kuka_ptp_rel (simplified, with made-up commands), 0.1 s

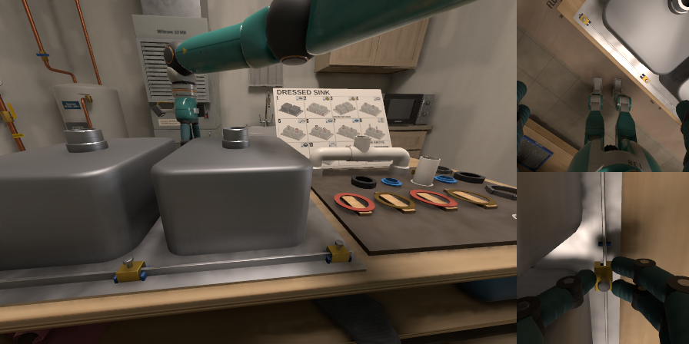R joints 93 42 -68 37 -90 92 -127, 638 -279 74, -4 4 -100, 78 -62 -6, 12, tips 0 -14 145, 12 15 146, -12 15 147. L joints 122 46 -66 77 -68 110 -26, 468 72 349, 0 0 -100, 0 -100 0, 126, tips 0 75 145, 12 -74 147, -12 -74 147. Torso joints 467. Base. Head -46 20. Camera 172 -67 197, 65 -67 -34, -72 -70 0

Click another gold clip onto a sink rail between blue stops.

R: PTP_REL {A1 -0.64, A2 -0.39, A3 -0.11, A4 -0.37, A5 -0.11, A6 -0.77, A7 -0.21}
R: GRIP(0.0)
